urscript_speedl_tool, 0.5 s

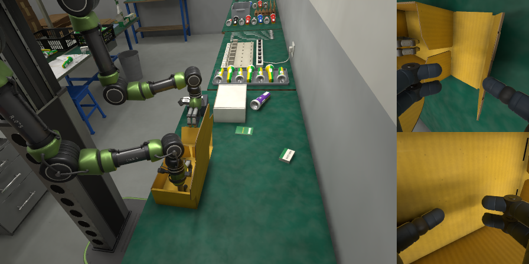R -130 777 652, 13 88 46, 17 -48 86, 43, tips 0 -30 130, 12 30 131, -12 30 130. L -93 698 897, -14 78 -61, 17 63 76, 46, tips 0 32 129, 12 -32 131, -12 -32 131. Base. Camera 796, -7 63 78, 99 11 0

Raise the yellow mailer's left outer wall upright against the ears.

speedl(in_tool([0.000, 0.000, 0.000, 0.00, 0.00, 0.00]), a=5) # right
rq_move(134) # right
set_thumb([0.000, 0.000, 0.000]) # right
set_index([0.000, 0.000, 0.000]) # right
set_middle([0.000, 0.000, 0.000]) # right
speedl(in_tool([0.001, 0.000, 0.000, 0.00, 0.00, 0.00]), a=5) # left
rq_move(138) # left
set_thumb([0.000, 0.003, 0.002]) # left
set_index([0.000, 0.000, 0.000]) # left
set_middle([0.000, 0.000, 0.000]) # left
set_base([0.000, 0.000, 0.000])
